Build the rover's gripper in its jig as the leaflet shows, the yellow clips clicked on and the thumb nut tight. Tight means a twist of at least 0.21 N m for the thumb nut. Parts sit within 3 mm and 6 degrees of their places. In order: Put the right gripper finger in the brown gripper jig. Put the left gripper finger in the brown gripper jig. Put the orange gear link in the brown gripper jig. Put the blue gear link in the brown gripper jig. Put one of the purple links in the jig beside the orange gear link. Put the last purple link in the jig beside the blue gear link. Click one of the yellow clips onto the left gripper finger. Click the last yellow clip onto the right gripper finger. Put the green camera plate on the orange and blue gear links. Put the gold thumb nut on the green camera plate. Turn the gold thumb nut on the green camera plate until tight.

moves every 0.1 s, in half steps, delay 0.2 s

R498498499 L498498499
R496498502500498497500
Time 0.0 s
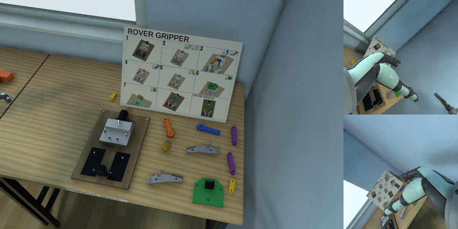C551 R536612260446500584582523552081t513490603i518589604m503589605e505652163 L401615340585486449449504414081t513510603i518411604m503411605e289615305

R490502515499494492500
R478510536497488482500
R461518561495478468500e524498537
R442526581495470455500e532494549
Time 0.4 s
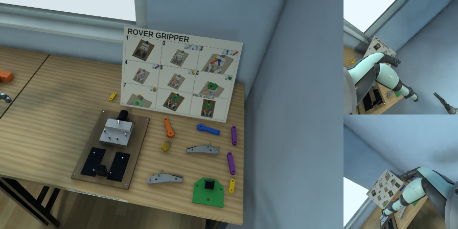C551 R535613263444504583581519555081t513490603i518589604m503589605e506652165 L401615340585486449449504414081t513510603i518411604m503411605e289615306

R426534594495462442500e539490563
R412542601496456429500e543484574
R401546600497450421500e542474581
R396552593499446412500e543464584
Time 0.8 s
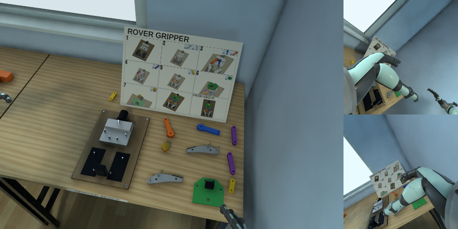C551 R521622282431531566567493574081t513490603i518589604m503589605e512652176 L401615340585486449449503414081t513510603i518411604m503411605e290615306

R399560580503442407500e540458584
R410564563506440404500e537452579
R427564549509440407500e530444571
R445564536509442412500e524442563 L498496496
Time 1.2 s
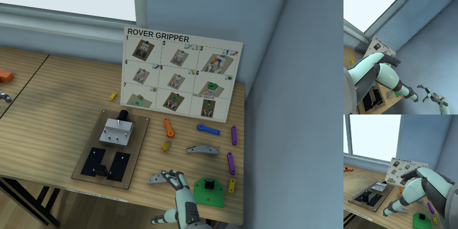C551 R499636301445574539515463592081t513490603i518589604m503589605e522645194 L401615340585486449449503414081t513510603i518411604m503411605e289615305

R463558524507444418500e520444555
R480550515507450428500e515450545
R494540508507458441500e509456533
R500528503505468455500e507466523
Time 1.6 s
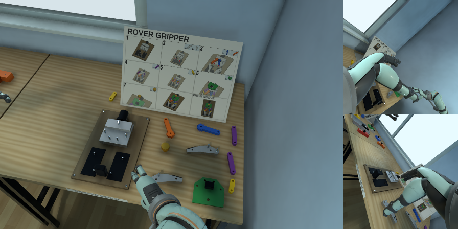C551 R490651308488595529452469582081t513490603i518589604m503589605e527633208 L400615340585486449449503414081t513510603i518411604m503411605e289615305

R503518500503480471500e505476517
R501508498500490484500
hold
hold
